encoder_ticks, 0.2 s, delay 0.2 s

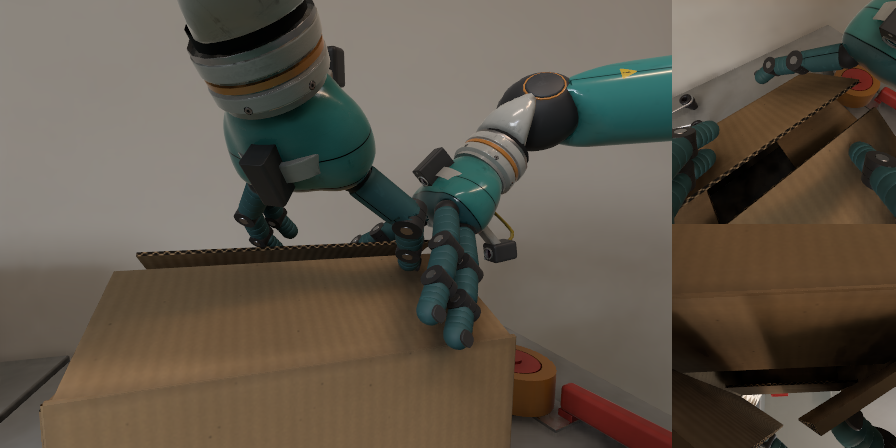R joints 48 88 -36 117 -58 51 44, 423 -202 204, 17 71 -69, -97 24 0, 126, tips 0 -102 125, 12 104 127, -12 102 129. L joints 108 29 -80 113 -130 62 -22, 429 -175 243, 52 -54 -67, -77 -63 -9, 100, tips 0 59 145, 12 -57 147, -12 -60 146. Torso joints 471. Base. Camera 188 -43 287, 88 -47 -9, -47 -88 0
2594,3046,1635,3382,1386,2632,2546,126,0,-102,125,12,104,127,-12,102,129,3276,2383,1143,3337,568,2756,1801,100,0,59,145,12,-57,147,-12,-60,146,471,0,0,2048

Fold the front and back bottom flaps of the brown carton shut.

2581,3164,1690,3354,1479,2732,2486,126,0,-102,126,12,102,128,-12,103,129,3234,2362,1113,3330,512,2751,1821,97,0,58,146,12,-57,147,-12,-55,147,471,0,0,2048
